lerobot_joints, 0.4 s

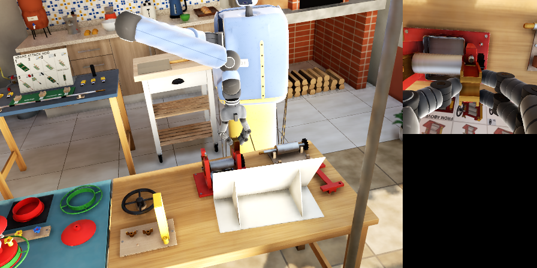R joints 121 31 -118 126 -66 15 77, 607 -107 215, 0 1 -100, -25 97 1, 22, tips 0 -23 175, 15 22 178, -15 22 177. Torso joints 658. Base. Camera 1887 -82 1039, -85 -11 -52, -7 99 -11
{"j1.pos": 121.5, "j2.pos": 31.1, "j3.pos": -117.8, "j4.pos": 125.9, "j5.pos": -65.8, "j6.pos": 15.3, "j7.pos": 77.3, "grip.pos": 14, "thumb_x.pos": 0.0, "thumb_y.pos": -22.5, "thumb_z.pos": 175.3, "index_x.pos": 15.2, "index_y.pos": 21.6, "index_z.pos": 177.5, "middle_x.pos": -15.2, "middle_y.pos": 21.6, "middle_z.pos": 177.4, "t1.pos": 657.8, "forward.pos": 0.0, "left.pos": 0.0, "turn_left.pos": 0.0}

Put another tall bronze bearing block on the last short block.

{"j1.pos": 121.1, "j2.pos": 31.1, "j3.pos": -117.9, "j4.pos": 125.9, "j5.pos": -65.7, "j6.pos": 14.8, "j7.pos": 77.3, "grip.pos": 4, "thumb_x.pos": 0.0, "thumb_y.pos": -1.7, "thumb_z.pos": 166.3, "index_x.pos": 15.2, "index_y.pos": 4.0, "index_z.pos": 171.1, "middle_x.pos": -15.2, "middle_y.pos": 5.9, "middle_z.pos": 171.9, "t1.pos": 657.8, "forward.pos": -0.1, "left.pos": -0.1, "turn_left.pos": 0.0}
